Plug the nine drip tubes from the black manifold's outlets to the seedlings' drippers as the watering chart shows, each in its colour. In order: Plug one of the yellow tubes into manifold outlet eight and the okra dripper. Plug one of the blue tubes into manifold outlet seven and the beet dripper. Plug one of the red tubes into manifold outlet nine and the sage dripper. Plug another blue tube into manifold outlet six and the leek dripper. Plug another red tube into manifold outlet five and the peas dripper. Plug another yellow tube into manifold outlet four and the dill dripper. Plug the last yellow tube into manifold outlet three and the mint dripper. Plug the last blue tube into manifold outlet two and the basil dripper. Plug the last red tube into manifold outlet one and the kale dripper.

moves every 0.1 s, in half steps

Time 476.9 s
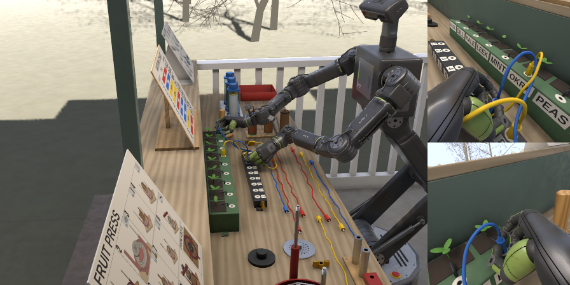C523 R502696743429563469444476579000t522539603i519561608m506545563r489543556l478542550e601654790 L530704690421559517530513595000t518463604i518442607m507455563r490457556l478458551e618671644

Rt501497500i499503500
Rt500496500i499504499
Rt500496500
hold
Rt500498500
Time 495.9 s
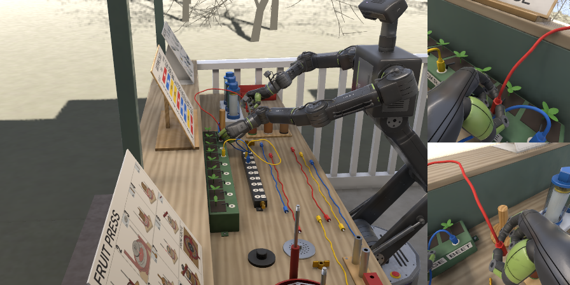C523 R536675764452576457433500574002t518534606i519558608m506545562r490543556l478542551e618633829 L503692725431562537555511583001t519464606i519441608m507455562r490457556l478458551e601647675

L507516496493500498500
L509520497
L507524496500498500500
L507526496
L506526497
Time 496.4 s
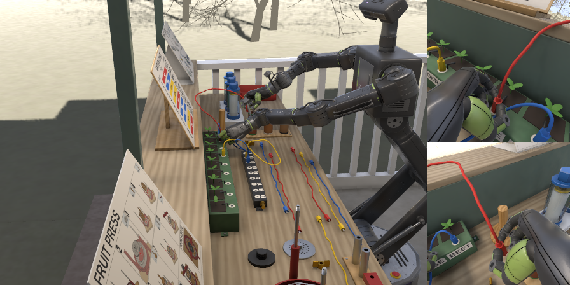C523 R536675764452576457433500574002t518534606i519558608m506545562r490543556l478542551e618633828 L503694724431563535554514583001t521463605i519441608m507455562r490457556l478458551e602648678

L506522497500500497500
L507522496
hold
hold
hold
hold
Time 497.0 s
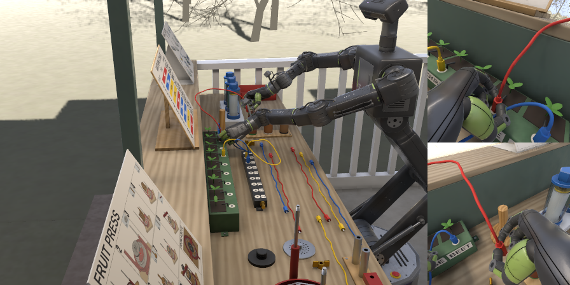C523 R536675764452576457433500574002t518534606i519558608m506545562r490543556l478542551e618633828 L503694724430563535554515583000t522463605i519441608m507455562r490457556l478458551e602648678

L504508496
L504498496t500481488l500501500
L504496496t498487492i502515491m500501503r500501502l500501501
Lt497498499i500503497m500501506r500504504l501502505
Lt496508502i499494500m500502508r500502508l500501505
